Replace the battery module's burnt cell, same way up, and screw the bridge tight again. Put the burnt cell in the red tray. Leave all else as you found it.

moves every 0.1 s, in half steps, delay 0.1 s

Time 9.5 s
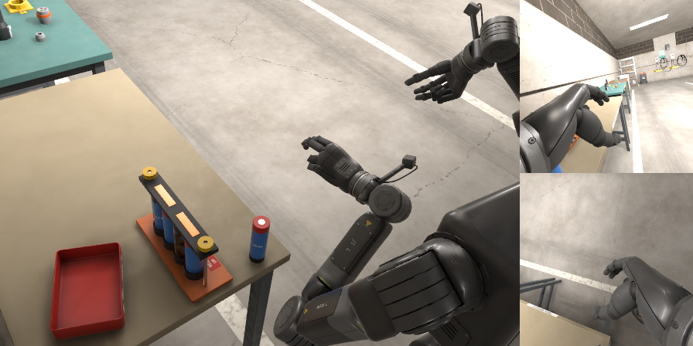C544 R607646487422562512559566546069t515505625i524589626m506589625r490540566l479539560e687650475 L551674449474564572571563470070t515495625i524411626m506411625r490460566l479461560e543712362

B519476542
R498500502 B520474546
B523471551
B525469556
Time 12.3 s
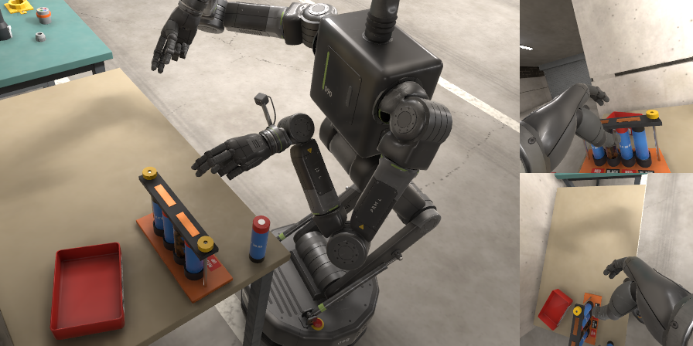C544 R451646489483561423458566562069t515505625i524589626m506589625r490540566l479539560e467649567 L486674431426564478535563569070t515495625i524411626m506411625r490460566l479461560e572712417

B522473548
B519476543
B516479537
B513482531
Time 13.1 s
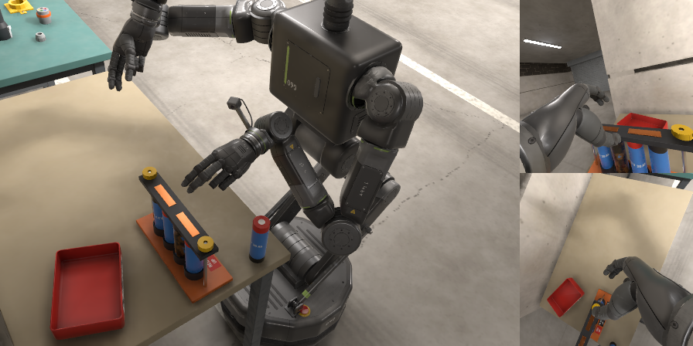C544 R434646470500562421445566551069t515505625i524589626m506589625r490540566l479539560e436649552 L481675421433564463519563575070t515495625i524411626m506411625r490460566l479461560e569712425

hold
hold
hold
hold
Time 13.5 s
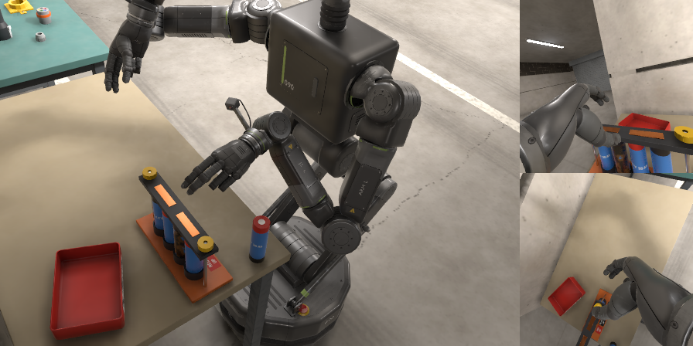C544 R434646469501562421445566551069t515505625i524589626m506589625r490540566l479539560e436649551 L482675420433564463518563575070t515495625i524411626m506411625r490460566l479461560e569712425

hold
hold
hold
hold
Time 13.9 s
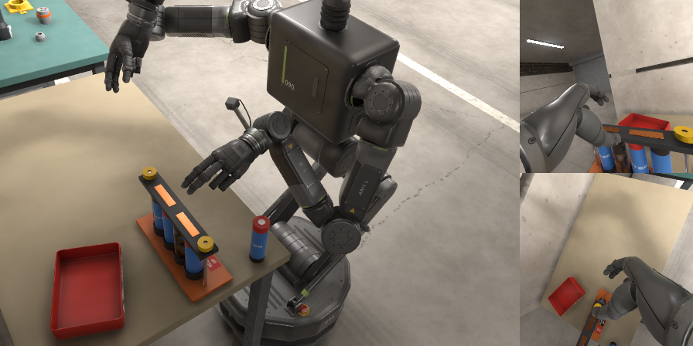C544 R434646470501561421445566551069t515505625i524589626m506589625r490540566l479539560e436650551 L481675420433564462518563575070t515495625i524411626m506411625r490460566l479461560e568712425

R515512479522498497500t500503500i500497500m500496500e493452484 L498502498482516493500t500497500i500503500m500504500
R524528459544496494500t500508500i500491500m500495500e492404454 L494504498463532486500t500492500i500509500m500510500
R533542440560498493500t500509500i500491500m500495500e498378422 L492506494453540483500t500495500i500502500m500503500r500500499
R538552434564502493500t500503500i500496500m500495500e510388395 L492506492451542481500t500501500i500499500m500501500r500499500
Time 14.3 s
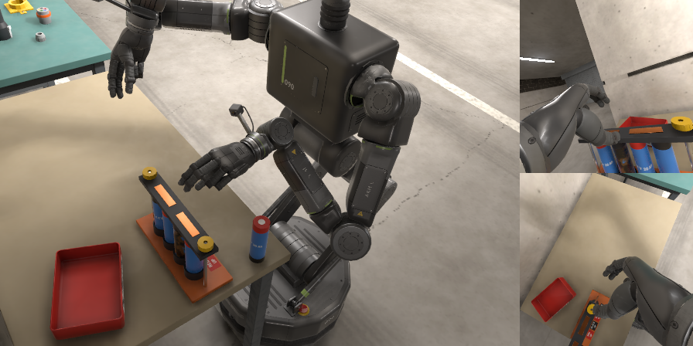C544 R438652463505579439446554565057t515511625i524581626m506584625r490540566l479539560e435634543 L480675420432562461536575556058t515489625i524417626m506417625r490460566l479461560e576708415

R540558430562508495500t500503500i500498500m500495500e525402372 L494506492449542477500t500498500i500503500m500503500r500499500
R544566426562510497500t500507499i500496499m500496499r500500499l500500499e546418353 L494504494449544475500i500504500r499500500
R544568424558512501500t500499500i500499500m500498500r499500500l500500499e564436342 L496502492450546471500i500504500
R544566426552514503500t500499500l501500500e580458343 L495502490452546469500t500497500m500502500
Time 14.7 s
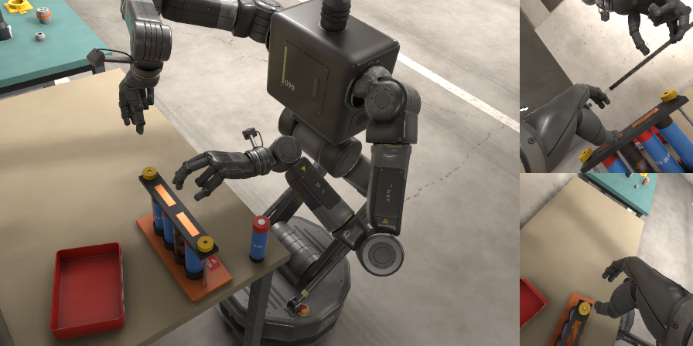C544 R446666450504597478452522585048t515516624i524578625m506579625r490540566l479539559e443617514 L478677418431560460561579513054t515488625i524419626m506420625r490460566l479461560e586694396

R539556438540514506500t500498500l500500501e579482368 L497502488452546467500t501477496i499511498m500512497r500500498l500500498
R529544452528512506500e571496398 L499500488454546464500t500500499i500502500m500501500r501500500l500501500
R517522477514506503500r501500500e543496446 L501496488456546464500t500505500
R506508494506502502500 L501498488458548462500m500494501r500500501
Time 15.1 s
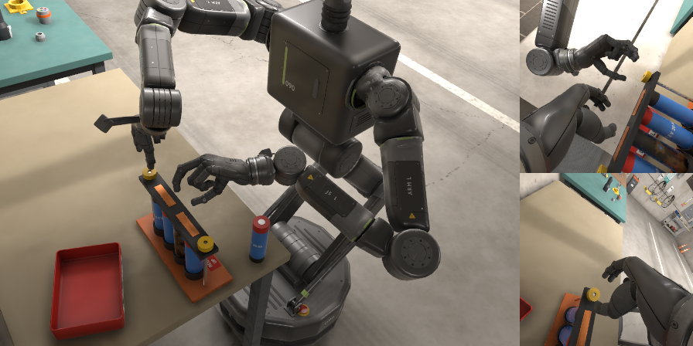C544 R453676440500600500459500591050t515514624i524579626m506579625r490540566l478539560e457615493 L478678415434564461575558468045t515483624i523422626m506423625r490460566l478461560e592672382

Rl501500500 L501496484462548460500i500498500
L503496482466548460500l500499500
L505494480472546461500
L505494480476542465500
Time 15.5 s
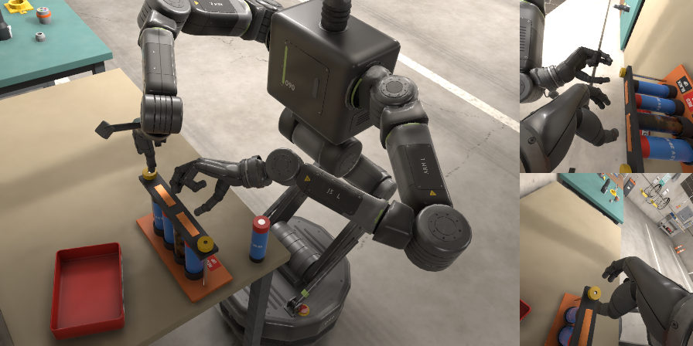C544 R452676440500600501459499591050t515514624i524579626m506579625r491540566l479539560e458614492 L478678412439571465572530437051t515486624i524421626m506421625r490460566l478461560e593654376

L505494480478542465500e478426495
L507494482480544465500e474462497
L507494484480546463500e464482498
R500498504 L509494481482552461500e448484501
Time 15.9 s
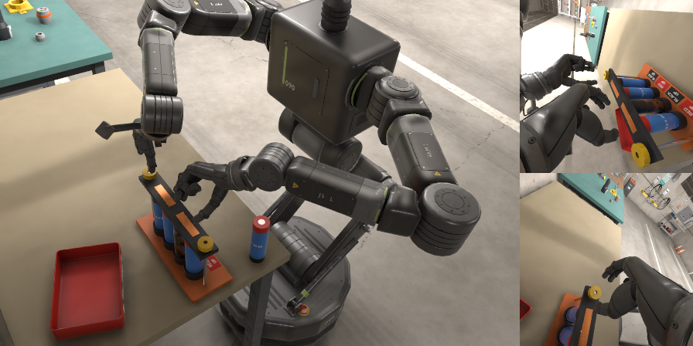C544 R453676440500600501459499591050t515514624i524579626m506579625r491540566l479539560e457615492 L480678406449581470550499414051t515486624i523421626m506421625r490460566l478461560e588638374

L509492479486556457500
L511492475488558457500
L513492473492560456500
L514492471496562458500
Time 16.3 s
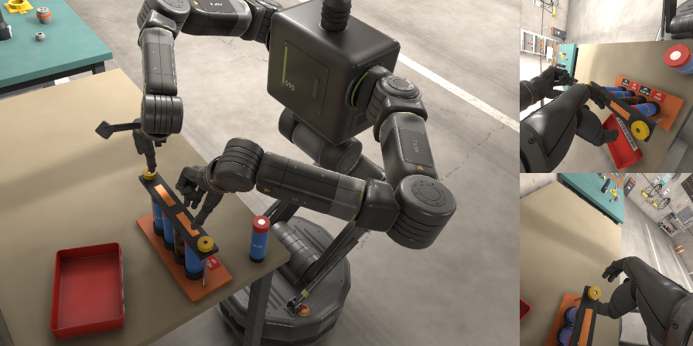C544 R453676440500600500459499591050t515514624i524579626m506579625r491540566l479539560e457615492 L483677401465592480510482402051t515486624i523421626m506421625r490460566l478461560e574634376

L514492471498560458500e411484521
L516494469502560460500e409478527
L516494467506560460500e410478535
L514494469508556464500
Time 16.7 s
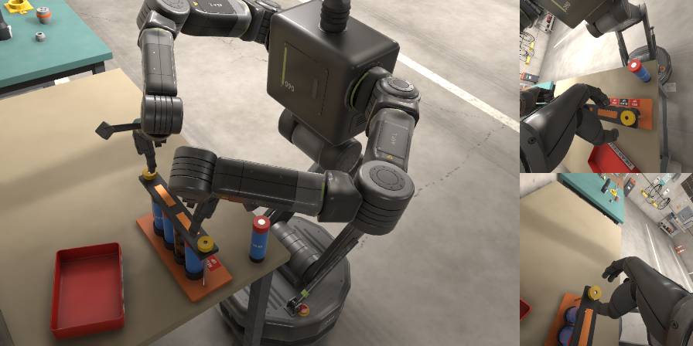C544 R453675440500600500459499591050t515514624i524579626m506579625r491540566l479539560e457614492 L487676395486599493464488408051t515486624i523421626m506421625r490460566l478461560e557631380

L513498473510550467500e418492540
L509500483507532480500e445496527
L506498494501514490500e475498513
hold
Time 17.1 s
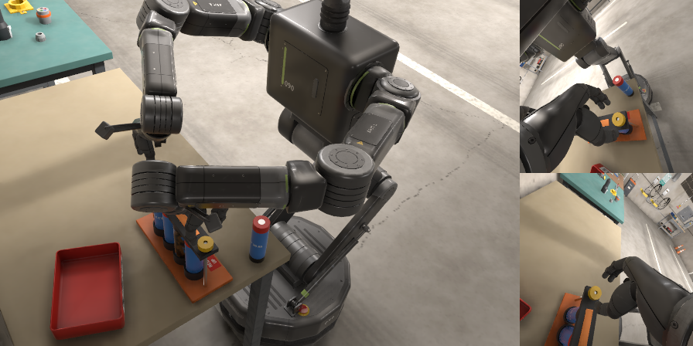C544 R452676440500600500459500591050t515514624i524579626m506579625r491540566l479539560e457615492 L489676391500600501442501419051t515486624i523421626m506421625r490460566l478461560e546629386

hold
hold
hold
hold
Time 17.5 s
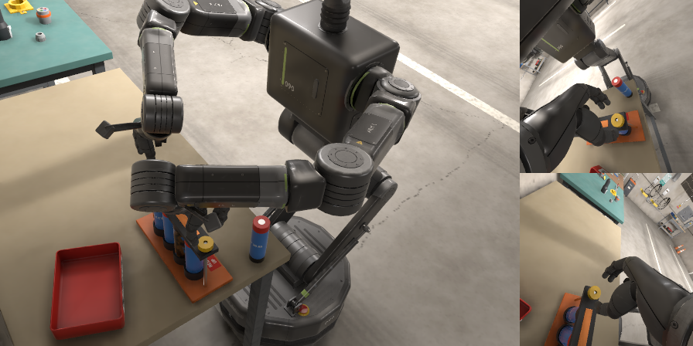C544 R453676440500600500459500591050t515514624i524579626m506579625r491540566l479539560e457615492 L489676391500600500441500419051t515486624i523421626m506421625r490460566l478461560e546629386

R498498506 L498498506
R498498506 L498498506
R498498506 L498498506
hold
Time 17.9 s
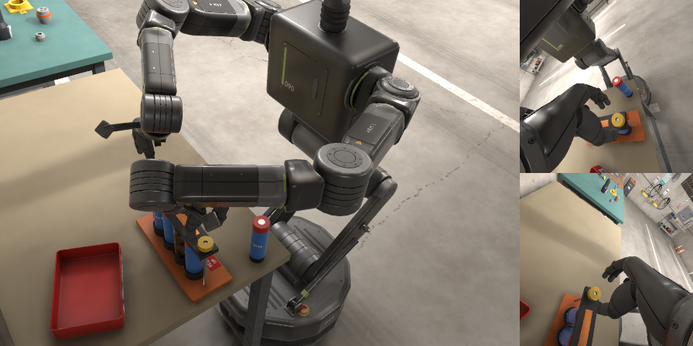C544 R452676440500600500459500591050t515514624i524579626m506579625r491540566l479539560e457615493 L489676392500600500442500419051t515486624i523421626m506421625r490460566l478461560e545630386

hold
R500502502500504500500 L502502502
R500524502500518500500e507502490 L500524504500502500500e496500502
R500548504500532500500e513510481 L500546504e494506502
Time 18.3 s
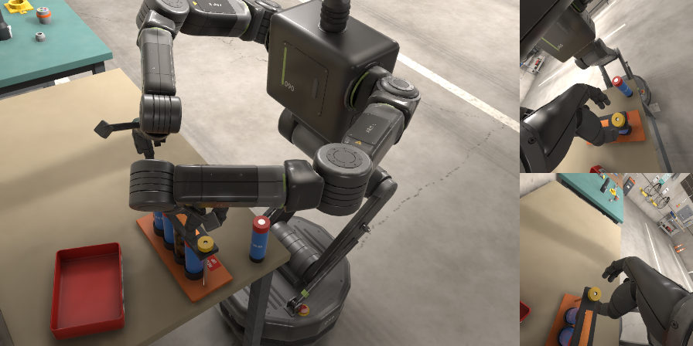C544 R452678440500600501463500593050t515514624i524579626m506579625r491540566l479539560e458615492 L489678392500600500441500419051t515486624i523421626m506421625r490460566l478461560e545630386

R500554504498528500500e509518483 L500552502e496512502
R500546502498516500500e501524486 L502546502500502500500
R500524502e502512492 L500524504
R500508504500502500500e502506496
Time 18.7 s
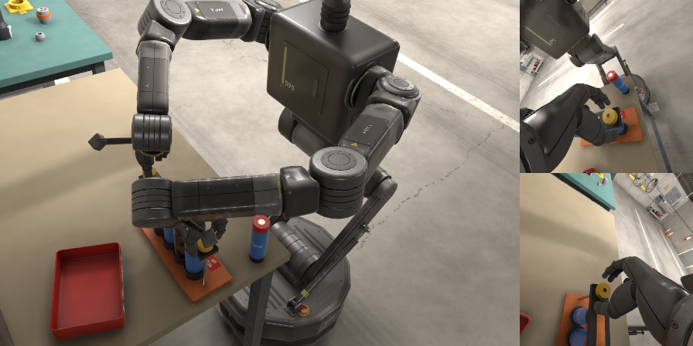C544 R452687440500600500476500597050t515514624i524579626m506579625r491540566l479539560e458618490 L489687391501600500440501420051t515486624i523421626m506421625r490460566l478461560e545631386

hold
L502496502
hold
L500498502
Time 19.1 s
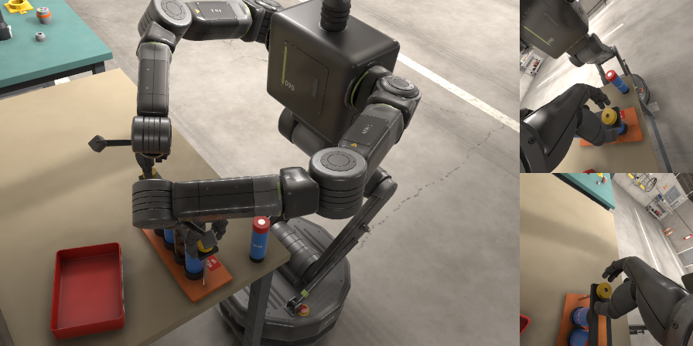C544 R452687440500600500477500597050t515514624i524579626m506579625r491540566l479539560e459618489 L489687392500600500440500420051t515486624i523421626m506421625r490460566l478461560e545632386

Rt500503500i500497500m500497500 Lt500497500i500503500m500503500
R502498504500496500500t500508500i500491500m500491500 L500498504500496500500t500491500i500509500m500508500
R502498504500494500500t500512500i500487500m500488500 L500498502500492500500t500488500i500512500m500512500
Rt500511500i500487500m500488500 Lt500489500i500513500m500512500
R500498502500498500500t500510500i500493500m500495500 Lt500490500i500506500m500507500
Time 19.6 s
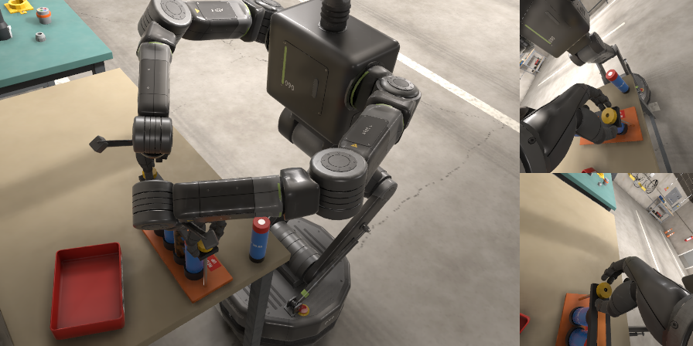C544 R452687440500600500474500597030t515523625i524568626m506569626r491540566l479539560e459618490 L489687392501600500443501418031t515477624i524430626m506431625r490460566l478461560e545632386

Rt500499500 Lt500501499i500502499m500500499
Rt500506498i499496498m500496498r500500499l500500499 L500498502t500496498i499505498m500503498r500500499l501500499
Rt501514495i499492497m500492496r500500497l500500497 Lt501488496i499509497m500507497r500500497l501500497
R500498502498492500500t502520494i499490497m500490496 L500496502498492502500t501484495i499511497m500509497
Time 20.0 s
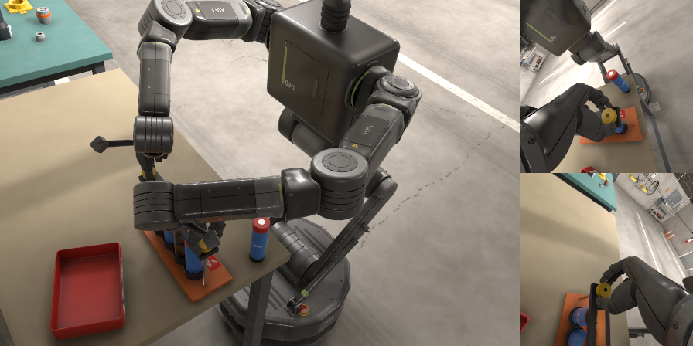C544 R452687440500600501474500597025t515526624i524564625m506567625r491540566l479539559e459618489 L489687392501600500443501418026t515473624i524432625m506432625r490460565l479461559e545632386

R500496502498458500500r499500497l501500497 L500496502498458502500t501485496r500500497l501500497
R500496502500418500500m499489497r499500497 L500496502500418500500t501484496i498511497m500510497r500500497
R500496502500392500500r500500497l501501498e486458537 L500496502500392500500t502484496l501500498e584500461
R500496502500384500500r500500497l500500498 L498496502500382500500r500500497l500500498
